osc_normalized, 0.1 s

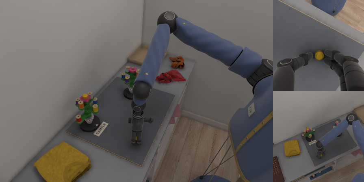R 675 -47 35, -1 2 -100, -12 99 2, 35, tips 0 -29 176, 15 28 178, -15 28 178. Base. Camera 594 651 987, 10 -75 -65, -98 -17 4

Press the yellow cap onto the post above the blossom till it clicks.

[-0.001, 0.002, -0.004, 0.000, 0.000, 0.000, 0.54, 0.000, 0.000, 0.000, 0.000, 0.000, 0.000, 0.000, 0.000, 0.000, 0.000, 0.000, 0.000]
